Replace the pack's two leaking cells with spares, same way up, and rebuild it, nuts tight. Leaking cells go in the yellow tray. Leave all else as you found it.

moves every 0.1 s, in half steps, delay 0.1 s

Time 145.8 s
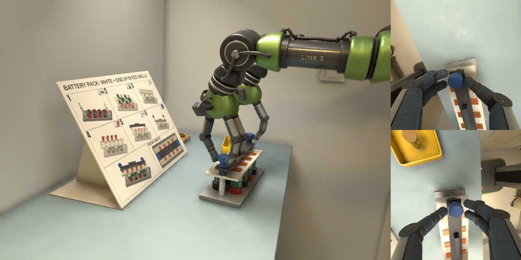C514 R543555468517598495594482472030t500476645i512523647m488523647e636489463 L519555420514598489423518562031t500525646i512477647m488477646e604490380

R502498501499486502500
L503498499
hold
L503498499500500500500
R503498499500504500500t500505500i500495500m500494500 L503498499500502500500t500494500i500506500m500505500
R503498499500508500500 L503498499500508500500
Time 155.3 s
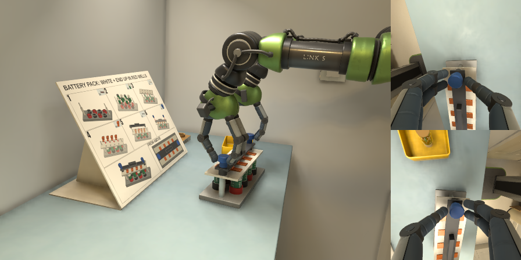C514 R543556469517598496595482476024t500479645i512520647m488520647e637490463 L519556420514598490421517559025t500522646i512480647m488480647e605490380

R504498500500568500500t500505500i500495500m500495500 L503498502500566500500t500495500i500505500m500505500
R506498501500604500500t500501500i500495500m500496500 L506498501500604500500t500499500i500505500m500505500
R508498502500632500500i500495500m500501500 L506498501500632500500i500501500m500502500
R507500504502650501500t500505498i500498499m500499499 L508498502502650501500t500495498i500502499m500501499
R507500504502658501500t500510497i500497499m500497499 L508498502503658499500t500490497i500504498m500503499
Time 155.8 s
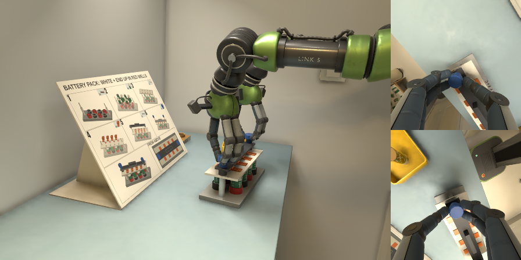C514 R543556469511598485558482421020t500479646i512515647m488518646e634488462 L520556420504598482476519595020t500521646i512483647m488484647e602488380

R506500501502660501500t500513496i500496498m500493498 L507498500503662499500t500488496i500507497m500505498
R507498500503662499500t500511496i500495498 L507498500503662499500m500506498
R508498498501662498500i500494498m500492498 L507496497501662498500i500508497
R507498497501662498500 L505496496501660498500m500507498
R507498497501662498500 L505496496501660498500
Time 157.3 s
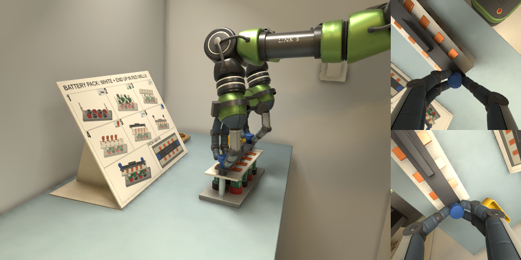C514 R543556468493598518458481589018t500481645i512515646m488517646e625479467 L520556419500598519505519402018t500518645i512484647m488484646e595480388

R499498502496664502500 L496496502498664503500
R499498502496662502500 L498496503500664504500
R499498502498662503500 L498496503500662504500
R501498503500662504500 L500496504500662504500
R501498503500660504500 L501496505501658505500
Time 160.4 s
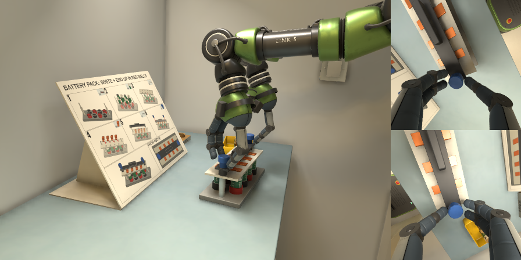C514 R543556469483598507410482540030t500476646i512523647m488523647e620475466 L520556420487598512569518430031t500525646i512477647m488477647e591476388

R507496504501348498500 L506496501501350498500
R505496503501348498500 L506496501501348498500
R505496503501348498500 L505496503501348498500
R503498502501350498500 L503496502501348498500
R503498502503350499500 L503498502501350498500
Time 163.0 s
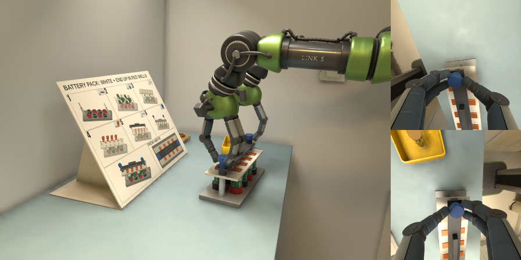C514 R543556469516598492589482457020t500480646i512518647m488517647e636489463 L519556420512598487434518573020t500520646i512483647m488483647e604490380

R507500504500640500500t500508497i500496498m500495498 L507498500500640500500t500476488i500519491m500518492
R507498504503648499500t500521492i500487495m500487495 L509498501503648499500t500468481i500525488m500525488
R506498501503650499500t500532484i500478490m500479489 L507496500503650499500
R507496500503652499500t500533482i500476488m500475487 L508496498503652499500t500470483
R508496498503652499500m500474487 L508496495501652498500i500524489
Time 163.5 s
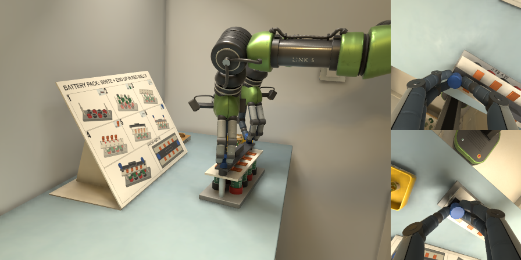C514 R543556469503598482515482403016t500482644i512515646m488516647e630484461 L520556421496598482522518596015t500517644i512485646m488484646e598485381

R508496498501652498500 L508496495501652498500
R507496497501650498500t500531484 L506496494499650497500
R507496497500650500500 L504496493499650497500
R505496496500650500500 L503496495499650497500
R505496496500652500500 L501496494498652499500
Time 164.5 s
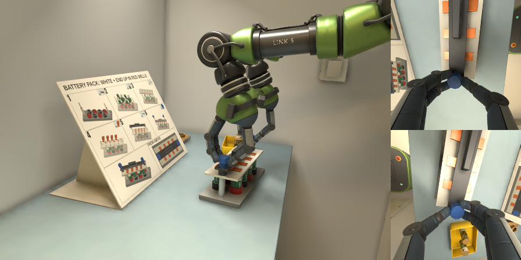C514 R544556468484598506406482530015t500483644i512515646m488516647e620475465 L520556419487598512576518437015t500517644i512485646m488485646e591476388

R503496499497564501500 L501494498497564501500
R503496499499540502500 L501494498497540501500
hold
hold
hold
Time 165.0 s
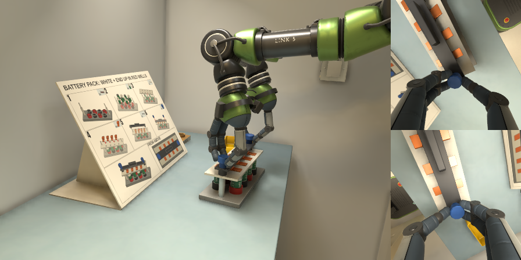C514 R544556468487599511423483562015t500483644i512515646m488516647e622476466 L520556419492599515548517414015t500517644i512485646m488485646e592477388

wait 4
L504492500
hold
hold
L505492499
hold
hold
hold
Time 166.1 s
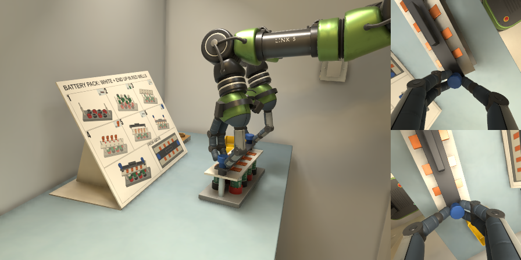C514 R544556468487599511423483562015t500483644i512515646m488516647e622476466 L520556419492599515548517414015t500517644i512485646m488485646e592477388

R503496499500520500500 L503492499500516500500
R503496499500542500500t500530485i500476489m500474487 L503492499500538500500
R501496498500582500500 L501492498500572500500
R501496498499612502500 L501492498500598500500
R501496498499620502500 L501494498499606502500
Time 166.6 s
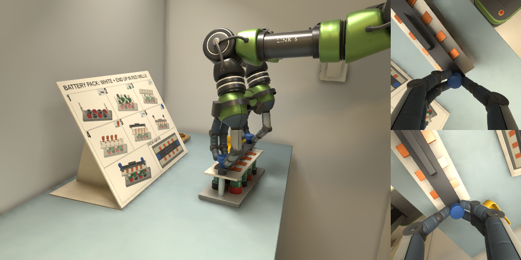C514 R543556468492598515449483584015t500483644i512514646m488515647e624479467 L520556419497598517520517404015t500517644i512485646m488485646e594479388

R501496498499610502500 L501494498499598502500
R501496498499588502500 L503494499499578502500
R503496499499566502500 L503492499499558502500
R503496499499540502500 L503492499499536502500
Rm500473486
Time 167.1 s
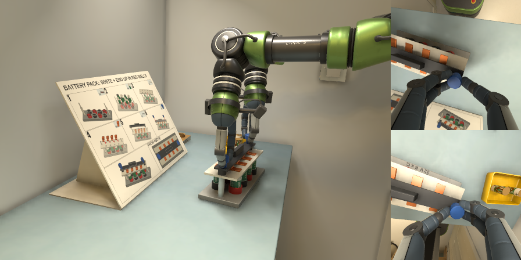C514 R543556468501599517504483598015t500483644i512514646m488516647e629484467 L519556419506599516470517406015t500517644i512485646m488485646e598483387

L505494499
Lt500471485i500525488m500525488
hold
hold
R503496499500510500500
R503496499500518500500
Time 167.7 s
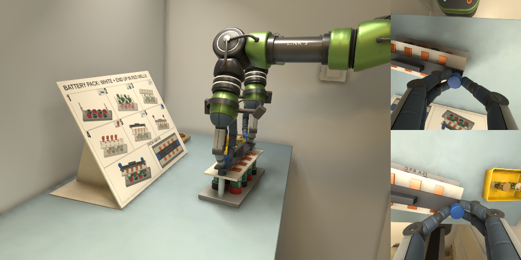C514 R543556468501599517508483598015t500483644i512514646m488516647e630484467 L519556419506599516467517407015t500517644i512485646m488485646e598484387

R503496499500528500500
R503496499502532501500
R503496499502532501500
R503496499502526501500
R503496499500518500500
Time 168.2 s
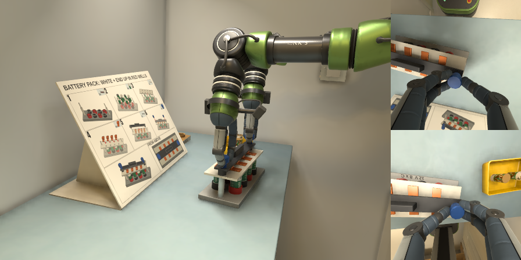C514 R543556468505599517526483595015t500483644i512514646m488516647e631485467 L519556419506599516467517407015t500517644i512485646m488485646e599484387

hold
hold
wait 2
L505496499500500500500
hold
hold
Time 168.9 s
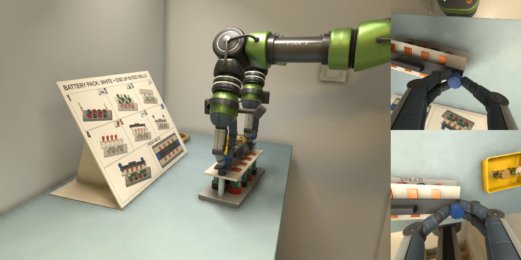C514 R543556468506599516529483594015t500483644i512514646m488516647e631485467 L519556419506599516468517407015t500517644i512485646m488485646e598483387

hold
R504496500502504501500t500519492i500485494m500482492 L505494499502504501500t500482492i500515494m500515494
R504496500502506501500t500503499i500497499m500497499 L505492499502508501500t500497499i500503499m500503499
Rt500499500i500501500m500501500 Lt500501500i500499500m500499500
R504496500500502500500t500498500i500503500m500502500 L505494499500504500500t500502500i500498500m500497500
Rt500497500i500504500m500503500 L505496499500500500500t500503500i500497500m500497500
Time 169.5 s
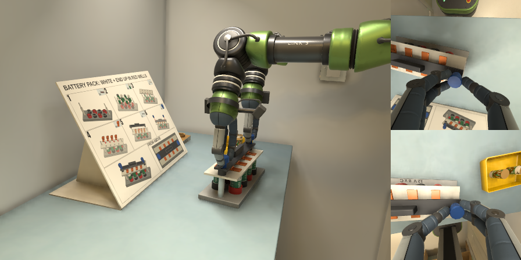C514 R543556468505598517531482594020t500480645i512516646m488518647e631485467 L519556419506599516465517408020t500520645i512483647m488483647e599484387

R504496500500498500500t500494500i500508500m500507500 L505496499500496500500t500506500i500492500m500493500
R504498500500496500500t500484500i500517500m500515500 Lt500515501i500485500m500484500
R503498499t500487500i500515500 L503498499500496500500t500512501
R503498499500496500500t500492500i500510500 L500498500500496500500m500490500
R503494499 L503496499t500503500
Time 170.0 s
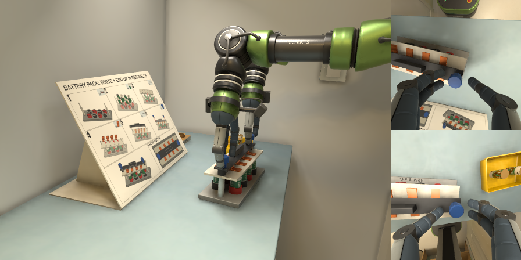C514 R543556468505598517529483594049t500466645i512532646m488532647e631485467 L520555419506599516467517407048t500533646i512469647m488467647e599484387

R503484499 L503484499i500498500
R504470500 L505470499500498500500
R512452500 L509452493
R524440503 L516440484
R552432506 L536430463500502500500
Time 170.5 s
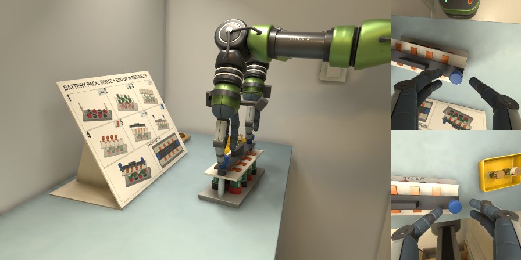C514 R544550468505598517528483594050t500466645i512533646m488533647e633487467 L520549419505599516468517407050t500534645i512467647m488467647e600485386

R581428509500502500500 L556428440
R602428509 L572428426500504500500
R604430509500504500500 L575430426
R588442508 L563442437
R563458507 L545458455
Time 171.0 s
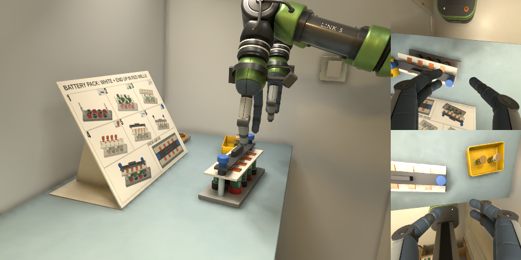C514 R561536470504599516530483594050t500466645i512533646m488534647e648497467 L532536406505599516467517407050t500534645i512467647m488467647e612495377

R535478504 L524478475499502497500
R515490502 L511490490
hold
hold
hold
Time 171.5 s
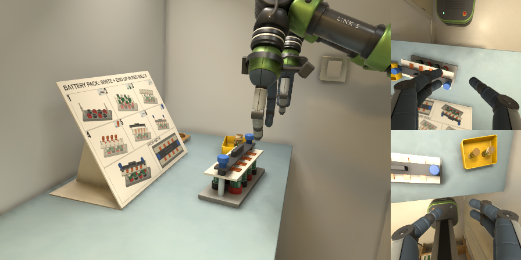C514 R565534471505599516530483594050t500466645i512533646m488534647e651498467 L535533403506599516466517407050t500534645i512467647m488467647e614497376

R505498499
hold
hold
L500502500
L500502500
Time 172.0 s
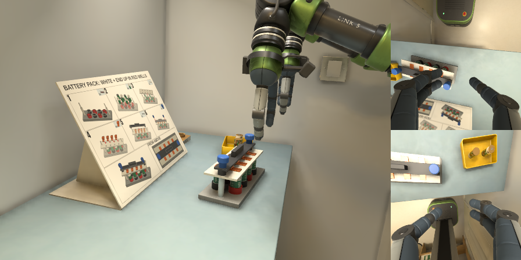C514 R566534470505599516530483594050t500466645i512533646m488534647e651498467 L535533403506599516466517407050t500534645i512467647m488467647e614497376

hold
L503500499
hold
hold
hold
hold
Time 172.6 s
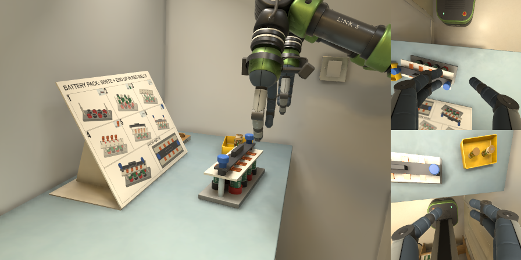C514 R565534470505599516530483594050t500466645i512533646m488534647e651498467 L535533403506599516466517407050t500534645i512467647m488467647e614497376

hold
hold
hold
hold
hold
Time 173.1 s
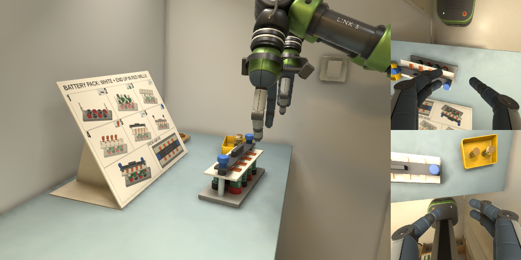C514 R565534470505599516530483594050t500466645i512533646m488534647e651498467 L535533403506599516466517407050t500534645i512467647m488467647e614497376

hold
hold
hold
hold
hold
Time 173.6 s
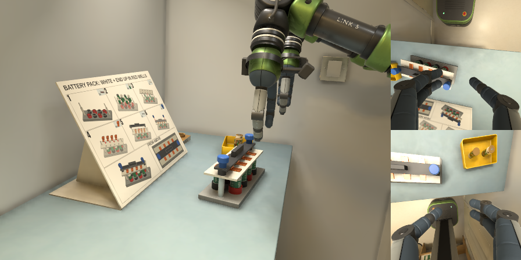C514 R565534470505599516530483594050t500466645i512533646m488534647e651498467 L535533403506599516466517407050t500534645i512467647m488467647e614497376

done
